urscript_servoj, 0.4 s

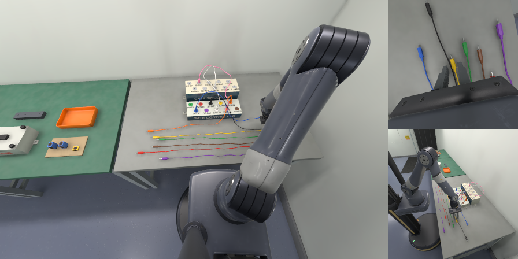R joints 24 48 101 -48 27 -78, 435 -246 45, 5 -39 -92, -99 -12 0, 24. Torso joints 531. Base. Camera 7 155 740, 50 1 -87, 3 -100 0
servoj([0.4119, 0.8326, 1.7656, -0.8335, 0.4738, -1.3634])
rq_move(200)
set_torso([0.531])
set_base([0.000, 0.000, 0.0000])

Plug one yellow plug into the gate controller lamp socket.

servoj([0.2619, 0.8708, 1.8494, -1.3730, 0.6317, -0.7063])
set_base([0.000, 0.000, 0.0001])
